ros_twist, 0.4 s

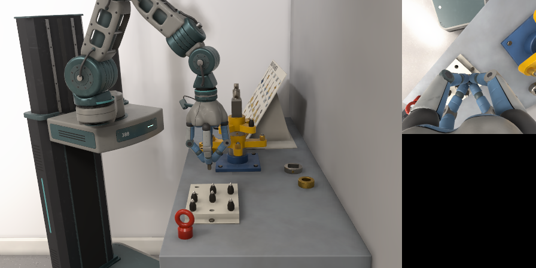R 477 7 98, 0 0 -100, 83 55 0, 7, tips 0 -12 156, 13 0 157, 0 14 156, -13 0 157. Base. Camera 1111 -841 482, -59 76 -29, 80 60 -4

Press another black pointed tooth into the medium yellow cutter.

twist: {linear: {x: 0.069, y: 0.192, z: 0.129}, angular: {x: 0.00, y: 0.00, z: 0.00}}
gripper: {position: 0.000}
thumb: {thumb_x: 0.000, thumb_y: 0.000, thumb_z: 0.000}
index: {index_x: 0.000, index_y: 0.000, index_z: 0.000}
middle: {middle_x: 0.000, middle_y: 0.000, middle_z: 0.000}
ring: {ring_x: 0.000, ring_y: 0.000, ring_z: 0.000}
cmd_vel: {linear: {x: 0.000, y: 0.000}, angular: {z: 0.000}}
